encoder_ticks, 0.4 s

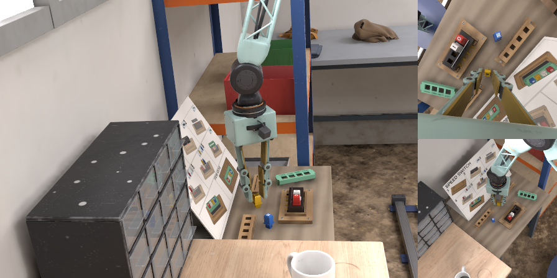R joints -7 44 119 0 18 -111, 691 86 53, 0 0 -100, 88 48 0, 31. Torso joints 159. Camera 501 1430 804, 20 -90 -39, -98 -18 -10
1964,2546,3398,2052,2249,780,31,159

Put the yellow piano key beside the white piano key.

1964,2551,3399,2052,2242,781,31,160
